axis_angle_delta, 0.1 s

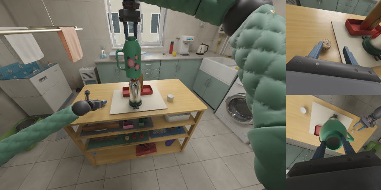R 815 -31 524, 0 0 -100, -56 83 0, 51. L 775 234 95, 85 -25 -46, -28 -96 0, 66. Base. Head -8 35. Camera 151 -8 572, 81 -11 -58, -14 -99 0

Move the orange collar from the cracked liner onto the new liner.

right position: -0.1 -0.1 0.0; rotation: 0.33 -0.10 -0.94 0.1; gripper: 4.2
left position: -0.1 2.2 -2.0; rotation: 0.01 0.18 0.98 1.7
base: 0.0 0.0 0.0
